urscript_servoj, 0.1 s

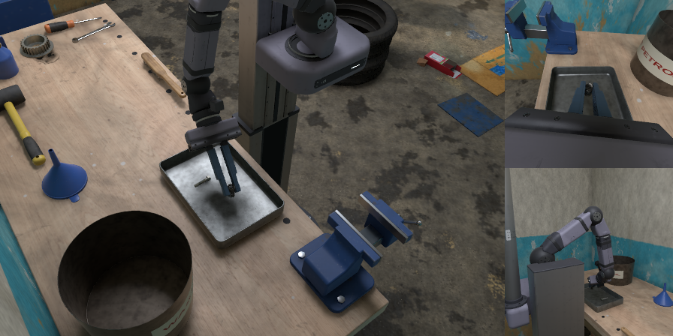R joints 98 47 123 86 54 13, 231 -370 68, 79 -16 -59, -20 -98 -1, 17. Torso joints 909. Camera 797 -747 956, -51 40 -76, 59 81 3
servoj([1.7061, 0.8154, 2.1443, 1.4990, 0.9363, 0.2343])
rq_move(221)
set_torso([0.909])

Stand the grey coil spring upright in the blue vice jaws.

servoj([1.7062, 0.8225, 2.1395, 1.4994, 0.9361, 0.2319])
rq_move(255)
set_torso([0.933])
